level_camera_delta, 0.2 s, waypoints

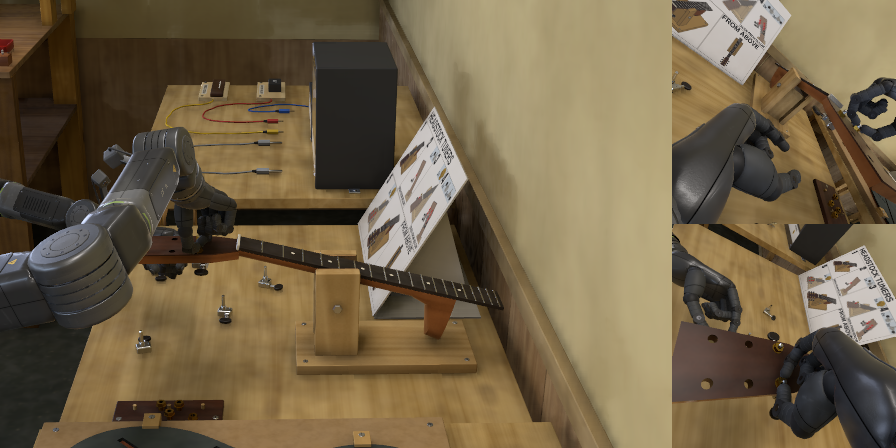R -200 670 1467, 0 100 0, 42 0 91, 1, tips 15 35 107, 20 57 108, 7 44 65, -10 42 58, -22 41 53. L -270 746 1569, 30 14 -94, -95 0 -31, 14, tips 15 -26 125, 15 -67 126, 6 -43 74, -10 -40 66, -22 -39 60. Base. Camera 865, 1 39 92, 100 -2 0

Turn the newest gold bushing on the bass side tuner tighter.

R502503500500516500499t506517489i502485490m500501498r500501498l501500500 L504492506494486497499t500500500i500501499m500500500r500500500l500500500 B500500500
